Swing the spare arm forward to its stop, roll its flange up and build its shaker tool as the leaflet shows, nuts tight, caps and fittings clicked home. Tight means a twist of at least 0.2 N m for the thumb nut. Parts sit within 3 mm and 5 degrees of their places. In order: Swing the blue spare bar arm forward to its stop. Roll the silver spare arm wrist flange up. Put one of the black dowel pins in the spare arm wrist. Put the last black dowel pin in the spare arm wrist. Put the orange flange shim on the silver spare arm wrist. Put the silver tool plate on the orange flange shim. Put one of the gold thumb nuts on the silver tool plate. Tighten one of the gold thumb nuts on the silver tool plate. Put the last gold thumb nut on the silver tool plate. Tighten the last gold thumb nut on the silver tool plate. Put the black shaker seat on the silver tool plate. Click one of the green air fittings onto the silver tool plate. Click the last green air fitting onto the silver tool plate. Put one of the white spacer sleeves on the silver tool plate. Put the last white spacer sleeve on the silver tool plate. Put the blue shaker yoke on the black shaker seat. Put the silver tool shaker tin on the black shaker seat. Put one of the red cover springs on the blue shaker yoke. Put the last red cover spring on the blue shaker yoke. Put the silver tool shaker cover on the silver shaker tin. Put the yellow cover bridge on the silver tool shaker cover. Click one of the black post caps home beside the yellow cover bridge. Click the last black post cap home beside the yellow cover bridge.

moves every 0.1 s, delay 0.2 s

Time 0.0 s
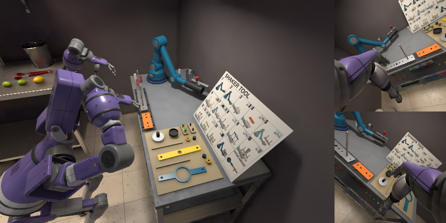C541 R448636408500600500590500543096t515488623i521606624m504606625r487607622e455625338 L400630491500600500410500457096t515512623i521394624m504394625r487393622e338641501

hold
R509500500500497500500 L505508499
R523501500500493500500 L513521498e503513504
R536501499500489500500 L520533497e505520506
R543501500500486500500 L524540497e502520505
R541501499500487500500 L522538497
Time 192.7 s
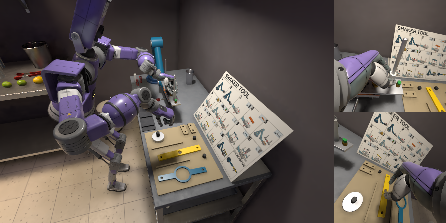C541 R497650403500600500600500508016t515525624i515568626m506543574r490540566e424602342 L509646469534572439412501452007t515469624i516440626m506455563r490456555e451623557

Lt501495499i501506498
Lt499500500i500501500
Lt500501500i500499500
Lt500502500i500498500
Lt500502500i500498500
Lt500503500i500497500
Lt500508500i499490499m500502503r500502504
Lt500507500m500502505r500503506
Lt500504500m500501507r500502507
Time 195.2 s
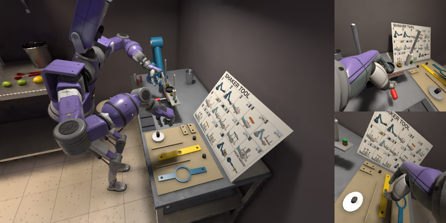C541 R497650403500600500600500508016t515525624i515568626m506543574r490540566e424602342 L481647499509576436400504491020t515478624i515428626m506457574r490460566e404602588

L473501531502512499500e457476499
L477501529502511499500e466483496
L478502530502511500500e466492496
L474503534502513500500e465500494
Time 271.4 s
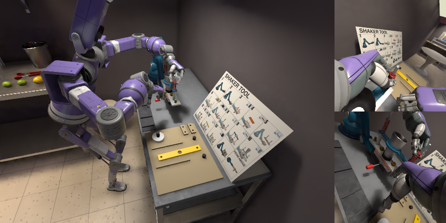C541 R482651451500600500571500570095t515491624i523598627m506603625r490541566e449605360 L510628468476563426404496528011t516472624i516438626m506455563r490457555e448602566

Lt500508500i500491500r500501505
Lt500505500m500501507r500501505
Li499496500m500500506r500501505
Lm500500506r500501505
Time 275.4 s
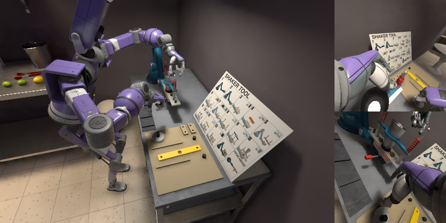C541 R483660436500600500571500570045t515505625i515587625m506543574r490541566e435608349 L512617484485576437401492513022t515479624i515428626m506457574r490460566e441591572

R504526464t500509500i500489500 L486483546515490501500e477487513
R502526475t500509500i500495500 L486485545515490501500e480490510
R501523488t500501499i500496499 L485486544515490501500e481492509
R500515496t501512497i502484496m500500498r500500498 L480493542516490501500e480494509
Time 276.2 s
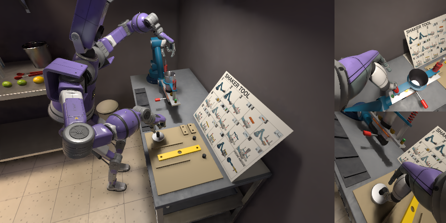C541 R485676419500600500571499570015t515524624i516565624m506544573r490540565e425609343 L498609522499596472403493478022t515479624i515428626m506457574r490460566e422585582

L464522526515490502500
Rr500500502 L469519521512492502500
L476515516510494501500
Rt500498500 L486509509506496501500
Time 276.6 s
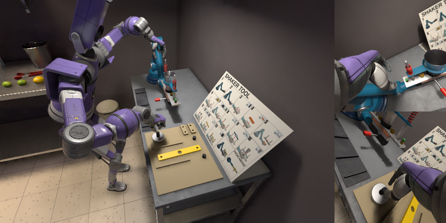C541 R485676419500600500571500570015t515526624i515568625m506544574r490540566e425609343 L483618534501600493407498463022t515479624i515428626m506457574r490460566e413589586

Ri500501500
hold
hold
R500509500
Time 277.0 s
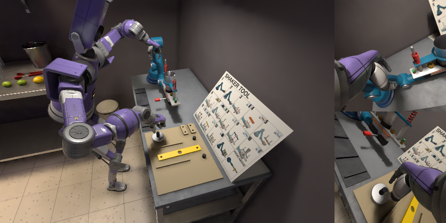C541 R485676419500600500571500570019t515523625i515570626m506544574r490540566e425609343 L478621538501600500409501458022t515479624i515428626m506457574r490460566e411590586

R500519501
R500522501
R500519500
R500511500500501500500
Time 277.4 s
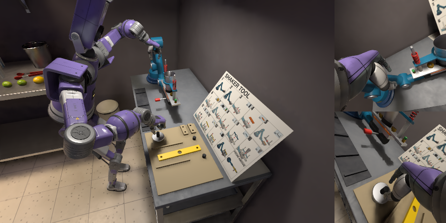C541 R485681419500600500571500570020t515523625i515571626m506544574r490540566e426611344 L478621538500600500409500458022t515479624i515428626m506457574r490460566e411590586

hold
hold
hold
Rt500506500i500495500
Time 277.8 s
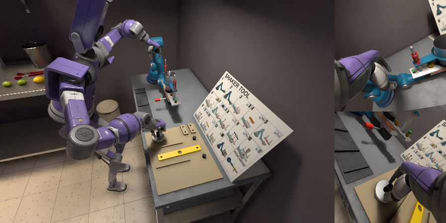C541 R485685419500600500572500570020t515523625i515571626m506544574r490540566e426613345 L478621538500600500409500458022t515479624i515428626m506457574r490460566e411590586

hold
Rt500506500i500494500
Rt500505500i500494500
Rt500505500i500494500
Rt500505500i501494500
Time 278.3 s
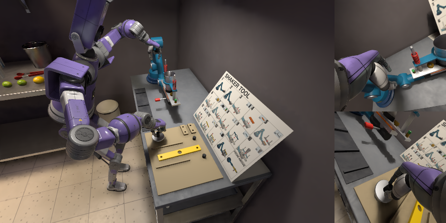C541 R485685419500600500572500569010t515529625i515565626m506544574r490540566e426613345 L478621537500600500409500458022t515479624i515428626m506457574r490460566e411590586

Rt500502499i500497499
Rt500508497i501492497m500500499r500500499
Rt501514495i502486495m500500497r500500497
Rt502518494i503483494
Rm500500497r500500497
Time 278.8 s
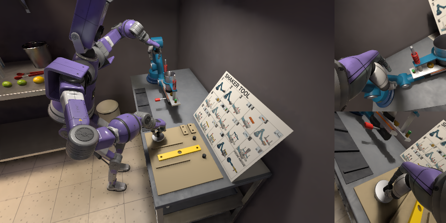C541 R485685419500600500572500569007t515531624i515561625m506544574r490540566e426613345 L478621537500600500409500458022t515479624i515428626m506457574r490460566e411590586

Rm500500497r500500497
Rm500500497
Rm500500497r500500497
hold
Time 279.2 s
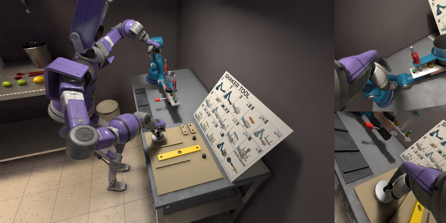C541 R485685419500600500572500569006t515532624i516561625m506544570r490540562e426613345 L478621538500600500409500458022t515479624i515428626m506457574r490460566e411590586

R500491501m500500497r500501497
R500476504
R501463512
R502457522m500500497r500501498
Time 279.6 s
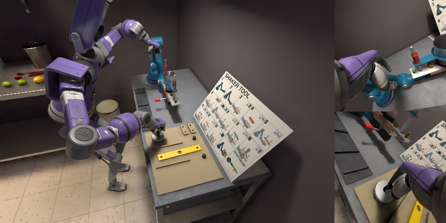C541 R485681420500600500572500569006t515532624i516561625m507544567r490541558e426611344 L478621537500600500409500458022t515479624i515428626m506457574r490460566e411590586

R503457528
R503457530e524488512
R503457530m500501498r500501499e527486516
R503455531e528484518
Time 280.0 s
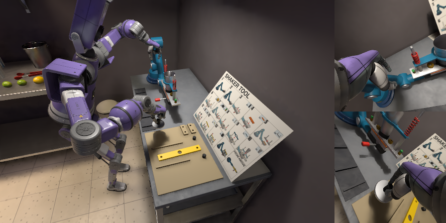C541 R486662430500600500572500569006t515532624i516561625m507544564r490542556e433607347 L478621538500600500409500458022t515479624i515428626m506457574r490460566e411590586

R503455531e528483520
R502456530e527482522
R502457530e526480524
R503456531
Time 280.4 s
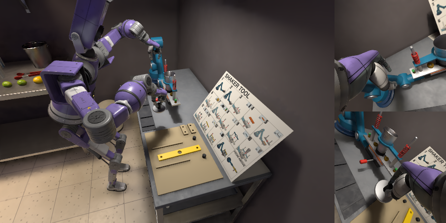C541 R487643444500600500572500569006t515532624i516561625m507545562r490543556e445600355 L478621538500600500409500458022t515479624i515428626m506457574r490460566e411590586

R504457531
R504457532
R507461535
R511466539e521476539
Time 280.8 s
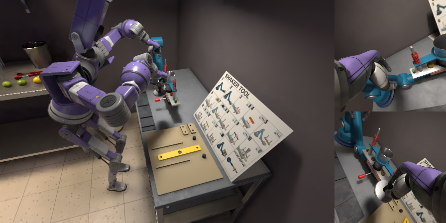C541 R489625457500600500572500569006t515532624i516561625m507545562r490543556e455590367 L478621537500600500409500458022t515479624i515428626m506457574r490460566e411590586

R515473542e519477542
R517479544
R519485546
R522492548500501499500
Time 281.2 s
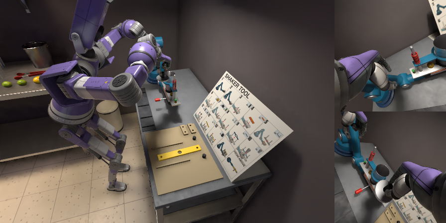C541 R495612474499600500572501569006t515532624i516561625m507545562r490543556e464581385 L478621538500600500409500458022t515479624i515428626m506457574r490460566e411590586

R519503541
R514512529
R508514516 L500500500
R503508505
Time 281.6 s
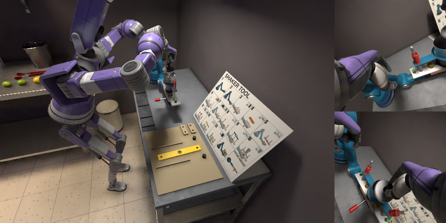C541 R502613491499600499572501569006t515532624i516561625m507545562r490543556e469581403 L478621538500600500409500458022t515479624i515428626m506457574r490460566e411590586

hold
hold
hold
R500502499502500499500
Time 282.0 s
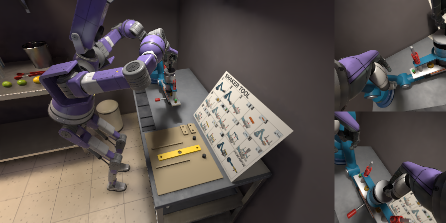C541 R503615493500600500573500569006t515532624i516561625m507545562r490543556e469582404 L478621538500600500409500458022t515479624i515428626m506457574r490460566e411591586

R500504499503500499500
R501507499
R500510499
R500512500
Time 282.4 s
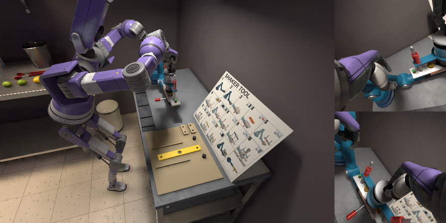C541 R503616493501600502573498569006t515532624i516561625m507545562r490543556e469584402 L478621538500600500409500458022t515479624i515428626m506457574r490460566e411591586

R500511500
R500507500
hold
hold
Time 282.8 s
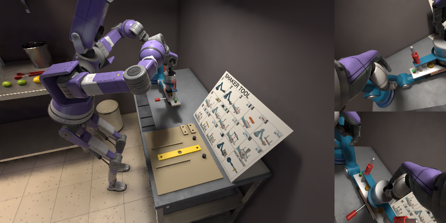C541 R503620493501600503572497569006t515532624i516561625m507545562r490543556e469586402 L478621538500600500409500458022t515479624i515428626m506457574r490460566e411591586

hold
Rt503514496i502489496m500499501
Rt502503500i501501501m499497512r500500501
Rt500481503i500519503m498503537r500499503
Rt498464501i503532502m497535558r500499505
Rt499458498i506537499m502561550r500499505
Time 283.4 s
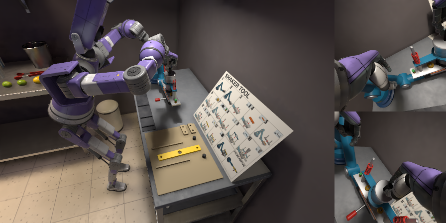C541 R503620492501600502573497569008t516530625i516566627m505541576r490543557e469586402 L478621538500600500409500458022t515479624i515428626m506457574r490460566e411591586

Ri504521498m503552527r500499506
Ri503512497m500530506r500499505
Ri502507498m500514499r500499504
R500500500i502506498
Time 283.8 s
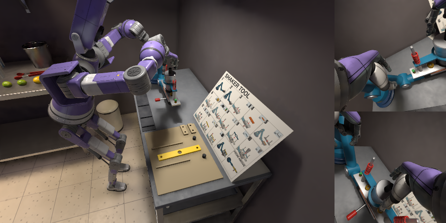C541 R503621493501600502573498569094t515489623i522600626m507597626r490541564e470586402 L478621538500600500409500458022t515479624i515428626m506457574r490460566e411591586

Rt500499500
hold
hold
hold
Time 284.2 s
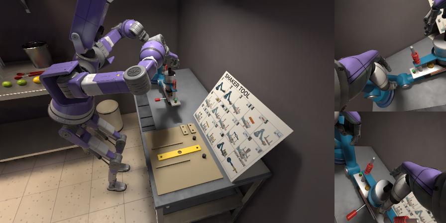C541 R503621493501600502573498569096t515487623i524604625m506606625r490540566e470586402 L478621538500600500409500458022t515479624i515428626m506457574r490460566e411591586

R501485495500503500500t500502501i500499500m500497500e497487497 L500516500
R502470489500506500500t500508501i500493500m500492500 L500532500
R503466478500511500500t500511501i500490500m500488500 L499536500
R504472469500516500500t500512500m500488500 L499531500500501500500
R504472465500519500500t500512500i500491499m500488500 L500519500
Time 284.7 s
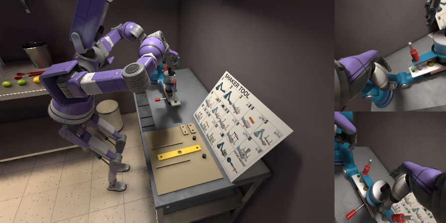C541 R504613489501600502577498564092t515493624i523598626m506601625r490540566e468580399 L478629538500600500409500458022t515479624i515428626m506457574r490460566e409593587

R504473465500519500500t500513500i500489500m500488500 L500506500500500500500
R505473465500519501500t500508500i500494500m500493500
R505475465500519501500t500507500m500498500e489482486
R505481463499519500500t500501500i500498500m500498500e488484484
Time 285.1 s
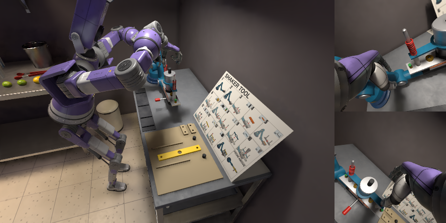C541 R505601474502600502591497541063t515508624i523585625m506586625r490540566e464573391 L478636538500600500409500459022t515479624i515428626m506457574r490460566e409595587

R505488460499518500500t500501500i500499500m500499500
R506497457500518501500t500507500i500495500m500495500r500500499
R507505453500519501500t500502500i500498500m500498500r500500501
R507513453499519501500t500504500i500498500m500498500r500500501
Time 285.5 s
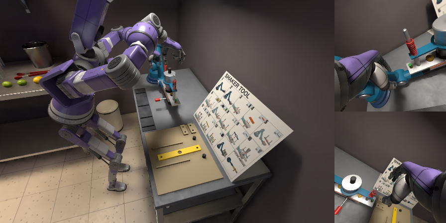C541 R508594458502600502599498514058t515511624i523584625m506584625r490540566e459569383 L478636538500600500409500459022t515479624i515428626m506457574r490460566e409595587

R507517455499519500500t500499500i500499500m500499500e489506476
R505524460499519500500
R505532464500519500500
R504540470500518501500
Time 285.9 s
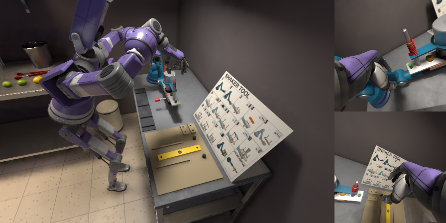C541 R510600438502600501599498486052t516514624i523581625m506581625r490540566e455573373 L478636538500600500409500459022t515479624i515428626m506457574r490460566e409595587

R504544473499518501500
R503547474499519500500
R503545475500519500500e499517492
R503547474500519500500e499516494
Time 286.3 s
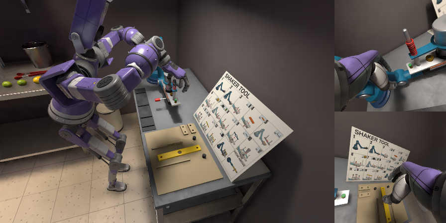C541 R512617425501600501591499459052t515514624i523581625m506580625r490540566e454581368 L478636538500600500409500459022t515479624i515428626m506457574r490460566e409595587

R503546474500519500500
R503547474500519501500
R504546474499518501500
R504546474499518500500
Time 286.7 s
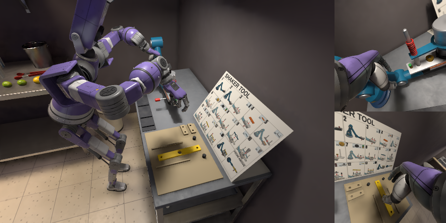C541 R513637414501600501576500435052t515514624i523581625m506580625r490540566e453590365 L478636538500600500409500459022t515479624i515428626m506457574r490460566e409595587

R503546475500519500500e501520500
R503547474500519500500e501519501
R503545475500518500500e502520503
R503547475500519500500e502523504
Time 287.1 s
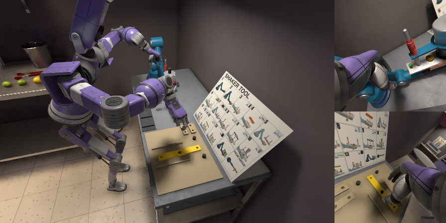C541 R514657403500600501555500417052t515514624i523581625m506580625r490540566e454599365 L478636538500600500409500459022t515479624i515428626m506457574r490460566e409595587

R503544476500518500500e502521505
R502540483499512500500
R501532491499506500500
R500519497
